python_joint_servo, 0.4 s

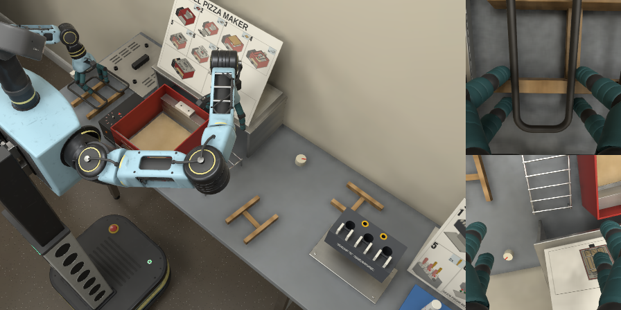R joints 116 64 -105 104 103 -96 -38, 458 -300 1152, 0 0 -100, 23 97 0, 110, tips 18 -63 131, 19 63 131, -19 63 131, -19 -63 131. L joints 25 75 -50 104 89 -64 19, 395 321 887, 0 -33 -95, -100 0 0, 62, tips 18 38 131, 19 -40 131, -19 -39 131, -19 39 131. Torso joints 791. Base. Camera -169 -866 2237, 41 35 -84, 66 -76 1
right.servo_j([2.025, 1.115, -1.829, 1.816, 1.793, -1.668, -0.656])
right.gripper.move(0.110)
right.move_thumb(0.018, -0.063, 0.131)
right.move_index(0.019, 0.063, 0.131)
right.move_middle(-0.019, 0.063, 0.131)
right.move_ring(-0.019, -0.063, 0.131)
left.servo_j([0.440, 1.305, -0.864, 1.808, 1.556, -1.114, 0.329])
left.gripper.move(0.062)
left.move_thumb(0.018, 0.038, 0.131)
left.move_index(0.019, -0.040, 0.131)
left.move_middle(-0.019, -0.039, 0.131)
left.move_ring(-0.019, 0.039, 0.131)
torso.move(0.791)
base.move(0.000, 0.000, 0.000)

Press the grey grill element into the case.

right.servo_j([2.025, 1.115, -1.829, 1.816, 1.794, -1.668, -0.657])
right.move_middle(-0.019, 0.063, 0.132)
left.gripper.move(0.020)
left.move_thumb(0.018, 0.014, 0.125)
left.move_index(0.019, -0.004, 0.122)
left.move_middle(-0.019, -0.004, 0.121)
left.move_ring(-0.019, 0.004, 0.121)
